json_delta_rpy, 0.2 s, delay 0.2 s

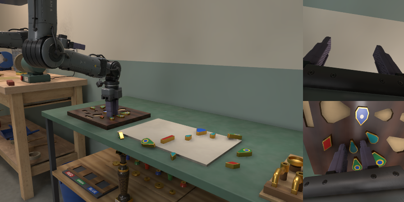R 344 -141 33, -1 0 -100, 97 26 -1, 31. L 414 246 339, 98 -3 -17, 4 100 4, 94. Base. Camera -305 -985 323, 72 66 -21, 68 -74 1

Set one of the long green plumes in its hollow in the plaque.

{"right": {"position": {"x": 0.4, "y": -0.4, "z": 8.3}, "grip": 0.35}}
